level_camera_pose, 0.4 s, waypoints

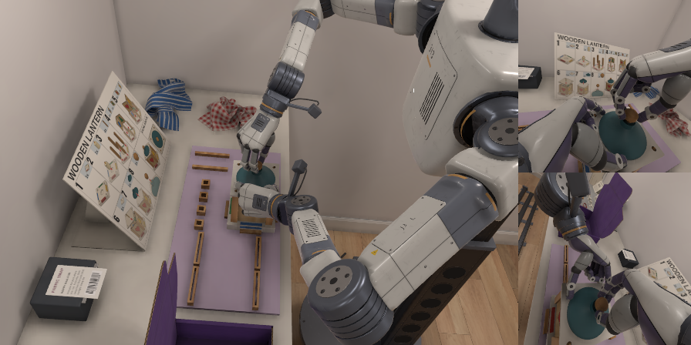R 61 793 789, 0 100 0, -61 0 -79, 18, tips 14 30 124, 24 64 125, 6 63 125, -11 43 56, -22 41 51. L 60 841 748, 4 63 77, 100 3 -7, 55, tips 23 1 124, 19 -96 126, 7 -44 73, -10 -41 65, -22 -40 58. Base. Camera 997, 6 72 69, 100 -8 0
R515698447500600500439500421018t500500500i500500500m500500500r500500500l500500500 L515710437504563577600503493055t500500500i500500500m500500500r500500500l500500500 B500500500

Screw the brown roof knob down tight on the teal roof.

R515698447500600500407500462003t504518494i498491497m500493497 L515713437504564576600501493055t492500500i496501500l500500499
